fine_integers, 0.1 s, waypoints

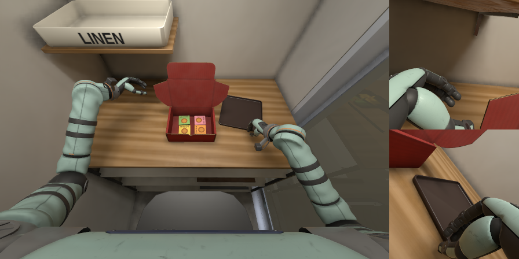R 435 -257 868, 17 3 -98, 97 18 17, 8, tips 13 28 105, 18 48 106, 4 50 105. L 570 217 1000, 21 -79 -57, -97 -25 0, 32, tips 13 -17 104, 18 -61 105, 3 -61 105. Base. Head 0 52. Camera 114 0 1389, 54 0 -84, 0 -100 0
43493,-25701,86771,19258,23270,2007,838,1317,2784,10488,1773,4799,10588,389,4966,10540,57004,21744,99985,18777,-14510,9801,3196,1268,-1692,10441,1787,-6146,10540,325,-6150,10528,0,0,0,4,9076

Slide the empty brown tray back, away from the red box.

43420,-25810,86649,19370,23163,2021,334,1317,3238,10338,1772,4459,10436,388,4763,10533,57016,21778,99974,18748,-14532,9737,3207,1305,-1528,10433,1791,-6138,10542,318,-6278,10537,16,-8,0,69,9052
